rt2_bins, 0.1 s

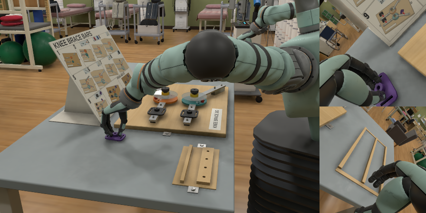R 450 -338 117, 0 0 -100, 98 17 0, 50, tips 13 8 104, 20 70 105, 5 70 105. L 504 445 21, 3 1 -100, -91 -41 -3, 11, tips 13 -26 105, 20 -51 105, 5 -49 106. Base. Camera -96 1025 432, 56 -74 -37, -80 -60 -1

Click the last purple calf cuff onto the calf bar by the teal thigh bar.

0 128 128 128 128 128 128 98 128 128 128 128 128 128 128 128 128 128 128 128 128 128 128 255 128 128 128 128 128 128 128 128 128 128 128 128
